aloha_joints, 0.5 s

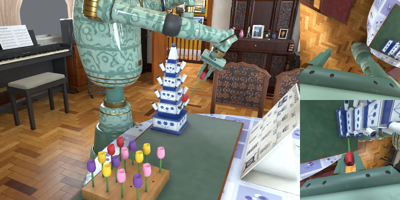R joints 81 2 -94 45 145 -117 -8, 470 -29 256, -45 6 -89, -89 -3 45, 24. L joints 98 76 -83 125 -125 122 -172, 346 341 422, 0 0 -100, 1 -100 0, 110. Torso joints 441. Base. Camera 531 -1237 568, -24 91 -34, 97 26 1
[1.702, 1.332, -1.447, 2.189, -2.177, 2.137, -3.004, 1.00, 1.411, 0.026, -1.648, 0.791, 2.534, -2.039, -0.144, 0.22, 0.441, 0.000, 0.000, 0.000]

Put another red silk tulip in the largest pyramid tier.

[1.701, 1.333, -1.447, 2.188, -2.176, 2.136, -3.005, 1.00, 1.387, 0.013, -1.649, 0.793, 2.502, -2.009, -0.147, 0.18, 0.441, 0.000, 0.000, 0.000]
